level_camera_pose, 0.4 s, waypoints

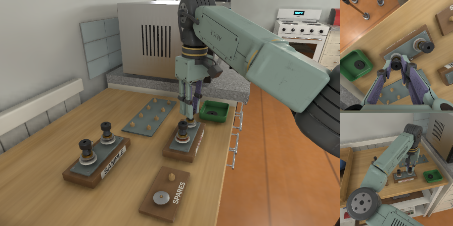R 62 281 546, 0 100 0, -79 0 -62, 23. Camera 369, 0 48 88, 100 -1 0
R516570386500600500421500438023

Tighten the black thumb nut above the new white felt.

R515570387500600500469500405038
